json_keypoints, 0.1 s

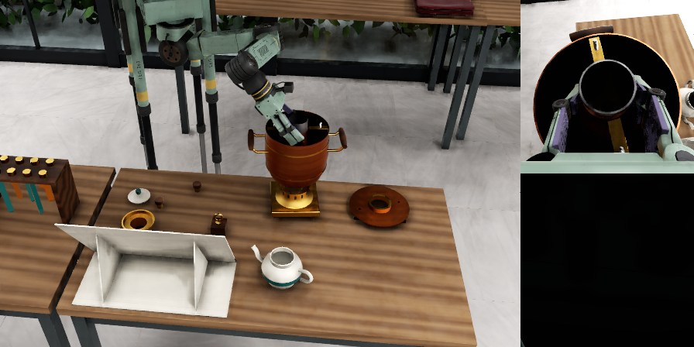R 840 211 289, 34 56 -76, 85 -53 -1, 65. Base. Camera 2072 -328 1243, -73 25 -64, 33 94 0
{"arm": {"points": [799.8, 144.6, 380.4, 804.2, 233.7, 289.5, 876.7, 188.9, 289.0]}, "base": [0.0, 0.0, 0.000]}

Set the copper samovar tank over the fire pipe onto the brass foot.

{"arm": {"points": [798.8, 143.3, 363.6, 806.4, 230.1, 272.7, 871.1, 190.2, 271.9]}}
